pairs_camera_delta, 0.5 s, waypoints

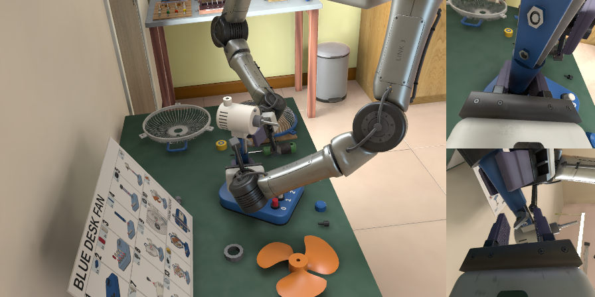R 64 -24 1207, -44 53 -72, 84 -3 -54, 46. L 52 49 1217, -4 -31 95, 99 -11 1, 34. Base. Camera 812, -9 -83 -55

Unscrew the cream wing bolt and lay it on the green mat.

R: position x=+0 y=+0 z=+0 rotation rx=-16.2 ry=+19.1 rz=-26.1 grip=-45 | L: position x=+0 y=+0 z=-1 rotation rx=+0.0 ry=-0.1 rz=+0.2 grip=-34 | base forward=+0 left=+0 turn_left=+0.0
